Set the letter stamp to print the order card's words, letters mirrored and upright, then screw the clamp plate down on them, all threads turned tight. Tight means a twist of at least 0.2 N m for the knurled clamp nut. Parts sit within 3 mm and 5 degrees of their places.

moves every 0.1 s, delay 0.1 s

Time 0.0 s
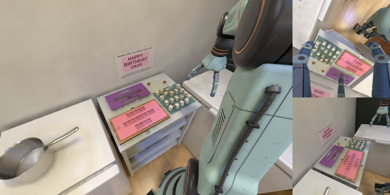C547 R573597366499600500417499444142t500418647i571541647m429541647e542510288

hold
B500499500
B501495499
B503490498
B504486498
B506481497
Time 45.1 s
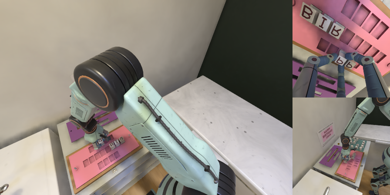C547 R434669322502600500419501441024t500480645i518510646m482510645e482538299

hold
hold
Rt500504498i492497497m507497497
Rt500501499i497499499m503499499
Rt500499500i501501500m499501500
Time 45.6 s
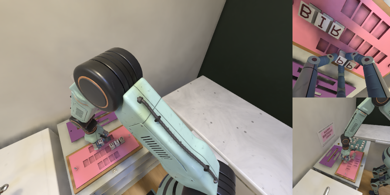C547 R434670322501600500419501441024t500481645i518510646m482510645e482538299

Rt500497500i502501500m498501500
Rt500498500
hold
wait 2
R500491500t500499500i501501500
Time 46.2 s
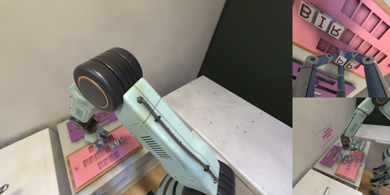C547 R434670322501600500419501441029t500478645i520511646m480511646e482538299

R503481501t500498501m499501501
R514477507t500498501i502501501
R527480513t500496501i503502501m497502501
R541487521
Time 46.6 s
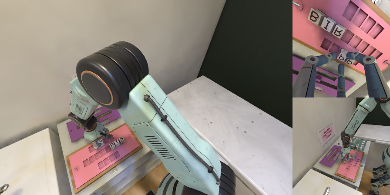C547 R437663323501600500419501441032t500476646i521512646m479512646e486534298

R553495527500501500500i502501500
R558500529
R558500529500501500500
R558500529
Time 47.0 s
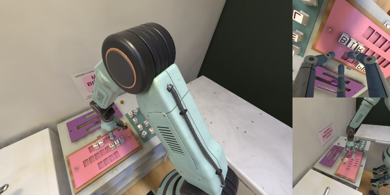C547 R457660333500600500419500442037t500473646i523513647m477513647e498527301

R558500529500501499500
R557500529500501499500
R554501527500501500500
R548504524
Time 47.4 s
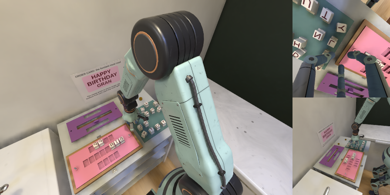C547 R482660346500600500418500443038t500473646i523513647m477513647e510524307

R537509518
R521512511
R509512506
R503508502
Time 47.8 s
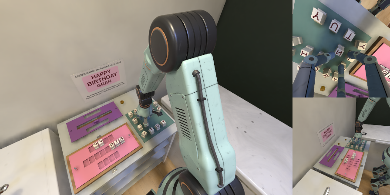C547 R498663354499600500418499443038t500473646i523513647m477513647e516526312

hold
hold
hold
hold
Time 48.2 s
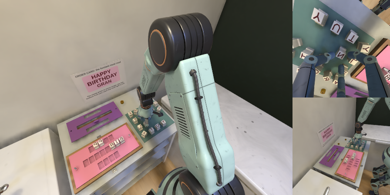C547 R499665354500600500418500443038t500473646i523513647m477513647e516527314

R500508501500501500500
R500516501t500505500i496498500m505497500
R500517501
R500514500t500505500i496497500
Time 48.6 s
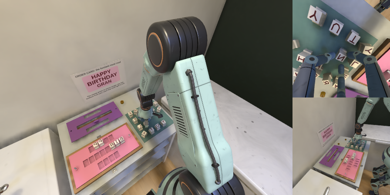C547 R499669355500600500417500444034t500476646i522513647m479512647e515529316

R500508499t500501500i499499500
Rt500504499i495497498m506497498
R500500500t500506497i491495495m510495495
Rt500508497i489494495m511494495
R500498500t500505498i491496496m508496496
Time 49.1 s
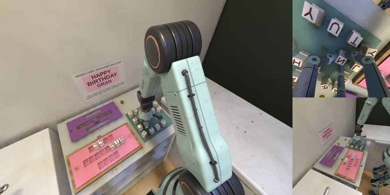C547 R499672355500600500417500444025t500480646i519510646m483509646e514531319

R500491500m508496496
R500481499m509496496
R497470496
R492464491t500505498
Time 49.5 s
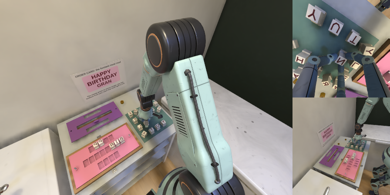C547 R499668354500600500417500444024t500481646i518510645m483509646e515529316

R480472480i491496496
R469484468i490496496m510496496
R461493460500500500500
R458498456
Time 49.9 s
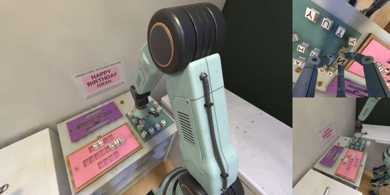C547 R491657346500600500417500444024t500481645i518510645m483509646e515521304

R457500454
R457501454
R457501456
R456500455
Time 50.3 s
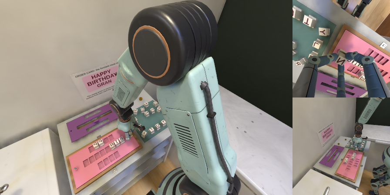C547 R473656327501600501417501444024t500481645i518510645m483509646e508519296

R455500454
R456501454
R457502456
R462504461
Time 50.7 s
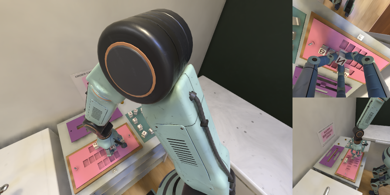C547 R454656307501600501417501444024t500481645i518510645m483509646e499521288

R471512470
R481520481499499501500
R490520491
R497516497
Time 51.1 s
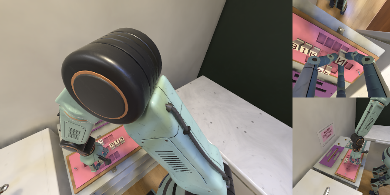C547 R442661294501600501417501444024t500481645i518510645m483509646e489526284

R500508500
hold
hold
hold
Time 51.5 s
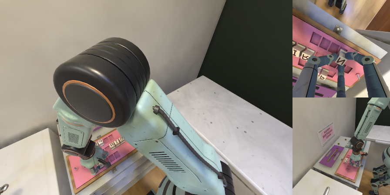C547 R441665293500600500418500443024t500481645i518510645m483509646e486528285

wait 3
R500505499
R499509498501499499500
R499509499
R500507500
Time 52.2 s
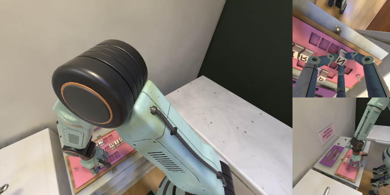C547 R441667293501600501418501443024t500481645i518510645m483509646e485529285

R500506500
R500506500
hold
hold
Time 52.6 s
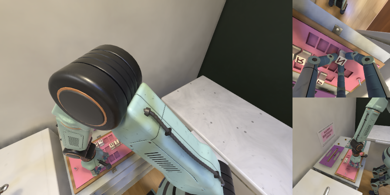C547 R441670293501600501418501443024t500481645i518510645m483509646e483531285

hold
R500501500t500503499i495499498m505498498
Rt500499500i499500500m501500500
Rt500498500i502501500m498501500
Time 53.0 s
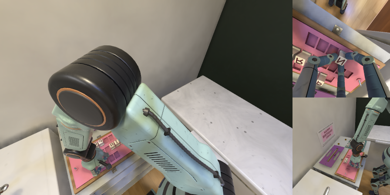C547 R441670293501600501418501443025t500480646i519510646m482509646e482531285

Rt500497500i502501500m497501500
Ri502501500m498501500
hold
Rt500499500i500501500m498502500
Rt500498500i500501500
Rt500498501i500501501
Rt500498501i501501501
hold
R500495500
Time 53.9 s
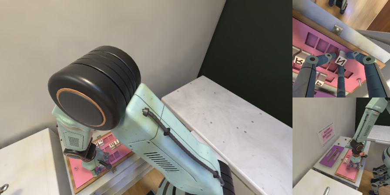C547 R441670293501600501418501443034t500475646i522512647m478512646e482531285

R500487500
R503480505m500501501
R509478515
R517482528t500498500i502501500m498502500
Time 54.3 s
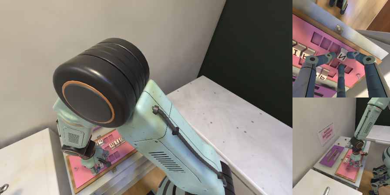C547 R441664295501600501418501443034t500475647i522512647m478512647e486528285

R524490541m498501500
R529496550
R530499551i501501500
R531500552
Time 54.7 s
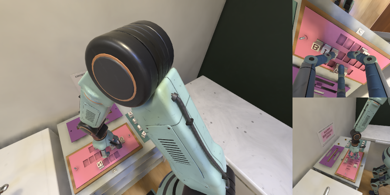C547 R452660313500600500418501443038t500473647i523513647m477514647e495524291

R531501553
R531500553500499500500
R530500553
R531500553
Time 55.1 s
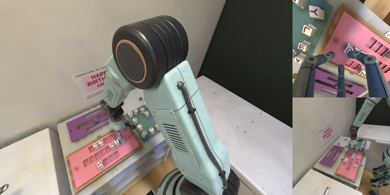C547 R465660335500600500419500442038t500473647i524514647m477514647e502525301

R531500552
R530500552
R530501551
R530500552501499499500
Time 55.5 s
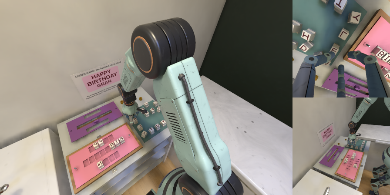C547 R479660358499600500419499442038t500473647i524514647m477514647e508528311

R530500552
R529500550
R529500550
R526502545
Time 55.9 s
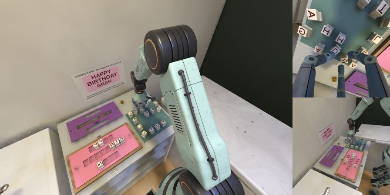C547 R492660380500600500419500441038t500473647i524514647m477514647e513534322

R522507537
R514511524
R507512512
R502509504
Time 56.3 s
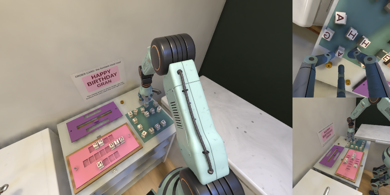C547 R500664394500600500419500441038t500473647i524514647m477514647e518542331

R500504501
R500501500500500500500
hold
hold
hold
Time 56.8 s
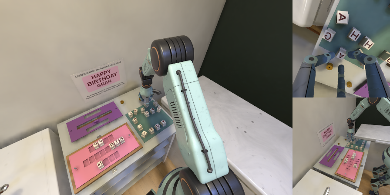C547 R500665395500600500419500441038t500473647i524514647m477514647e518544333

R498508500
R497516501500499500500t500505500i495497500m505497500
R498518501
R500515500t500505500
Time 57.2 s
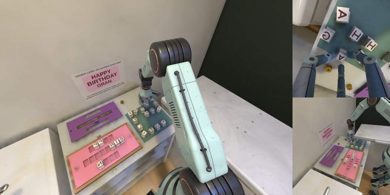C547 R500670395500600500420500440034t500475647i522513647m478512647e517546334

R500509500t500502499i497499499m503498499
Rt500505498i493496497m507496497
Rt500508497i490494495m510494495
Ri489494495m511494495
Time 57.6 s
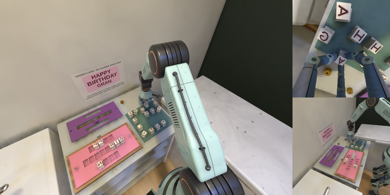C547 R500673395500600500420500440025t500480646i518510646m482510646e516548336

R500498500
R500491499
R500481499
R498470496m510496496
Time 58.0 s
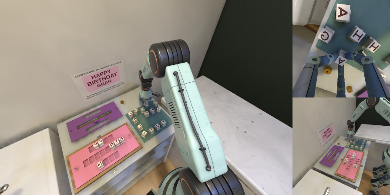C547 R500670395500600500420500440024t500481646i518510646m482509646e517547335

R495464490
R487471475
R479483461
R473492451500501500500
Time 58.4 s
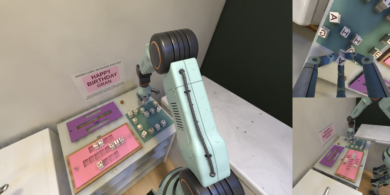C547 R496657387500600500420500440024t500481646i518510646m483509646e517538327

R472498447
R471500445
R471500445
R471500446499501501500
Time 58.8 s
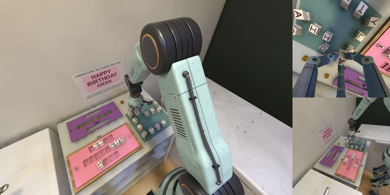C547 R483656365500600501419501441024t500481646i518510646m483509646e512529315

R470500445
R471500447
R471501446
R471500445499501500500i489497496
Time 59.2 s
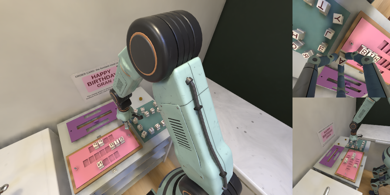C547 R471656341500600501419500442022t500483645i518509646m483509646e507524304

R471500445
R470500445
R470501446
R472502449499501501500i489498495m511497495
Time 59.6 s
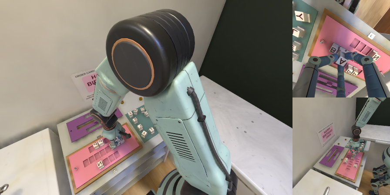C547 R458656317500600501418501443022t500483645i518509646m483508646e502521293

R474504452
R480512464m511498495
R487519478
R494519490t500502499i488498496
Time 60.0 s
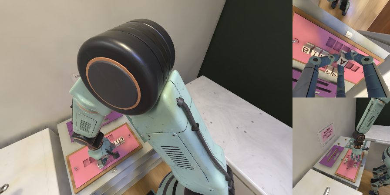C547 R448660299500600501418501443020t500485644i518509645m483508645e495523286

R498515497t500501499i490496496m509497496
R500508500
hold
R500500500
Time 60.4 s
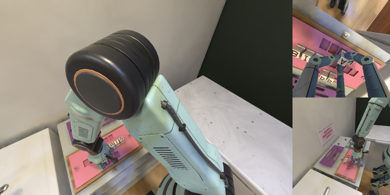C547 R447665297500600500418500443019t500486643i518508645m482507645e490526287

hold
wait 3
R501504502498499500500
R502508503496497501500
R502508502
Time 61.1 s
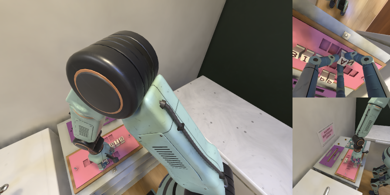C547 R448666298500600498418499443019t500485643i518508645m482507645e489527288

R501507501i490498496
R500507500
R500506500
R500504500
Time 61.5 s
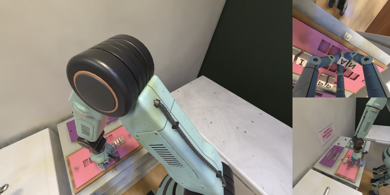C547 R448669298499600497419497441019t500485643i518508645m482507645e488529289

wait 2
Ri495499498m505499498
Rt500501500i500500501m501500500
Rt500498500i502501500m498501500
Rt500496500i503502500m497502500
hold
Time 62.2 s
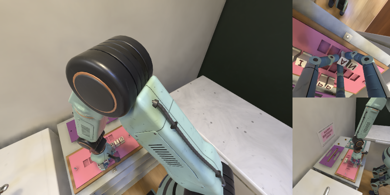C547 R448670298499600497419497441022t500485643i519508646m481507645e487529290

Ri501501500m499501500
Rt500497502i501502501m499502501
Rt500495502m499503501
Rt500495502i501502500m499503501
Rt500496501i501502500m499503501
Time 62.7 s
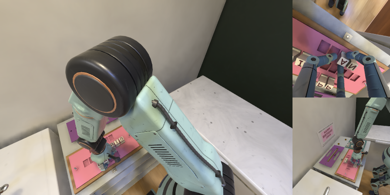C547 R448670298499600497419497441030t500478645i521511646m479510646e487529290

Rt500497501
R500494500
R500485500
R503479508500499500500
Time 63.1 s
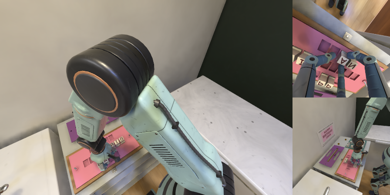C547 R448668298499600497419497441034t500475646i522512646m478512646e488529289

R509479521
R515483537501498500500t500498500i502501500m498501500
R520492550501497499500
R524498558501496499500
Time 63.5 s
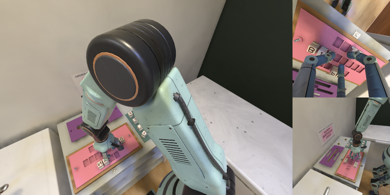C547 R453660310499600497421497439036t500474646i523513646m478513647e495524291

R524500560501496499500
R524500561501496500500
R525500561501496500500
R525500560502496499500
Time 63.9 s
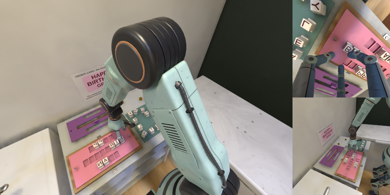C547 R463660336499600497424497435038t500473646i524513646m477513647e501526302

R525500561502496499500
R524500560502496499500
R524500560502496499500
R522503555502497499500
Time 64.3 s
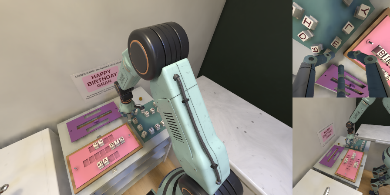C547 R474660362499600499428499430038t500473646i524513646m477513647e506530313

R518507545501497499500
R512511532
R506513517501499500500
R503511506
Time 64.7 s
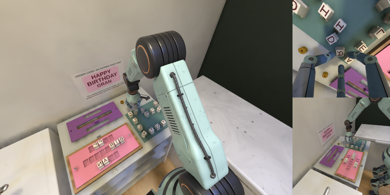C547 R481663379500600499431499428038t500473646i524513646m476513647e508538323

hold
hold
hold
hold
hold
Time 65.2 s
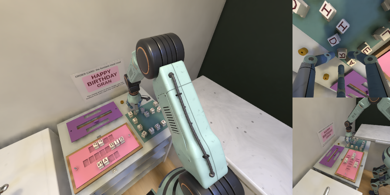C547 R481665379500600500431500428038t500473646i524513646m476513647e508540325

R499508498500503500500t500501500i498499500m503499500
R499515497500505500500t500505499i494497498m507496498
R499517498t500501500i498499500m502499500
R500514500t500504499i495497498m505497498
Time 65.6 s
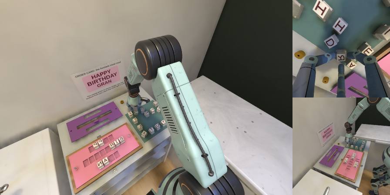C547 R481669379500600500428500431032t500476646i521512645m480511646e507541326

R500508500500498500500t500503501i498499501m502499501
R499502500501496500500
R499500500501496500500t500498501i502502501m498501501
R500500500500496500500t500501499i498499499m502499499
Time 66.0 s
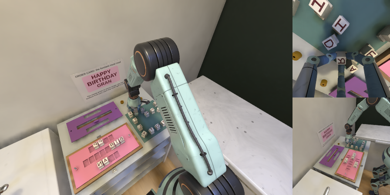C547 R481672379500600501430501428027t500478647i519511646m482510646e506543327

Rt500505497i494496497m506497496
Rt500508497i491495497m509495496
hold
hold
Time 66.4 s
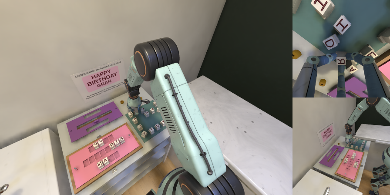C547 R481672379500600500432500426023t500479645i517511645m485509645e506543327

R500491500i493495497
R499481500
R498470496500503500500
R497466489500509500500
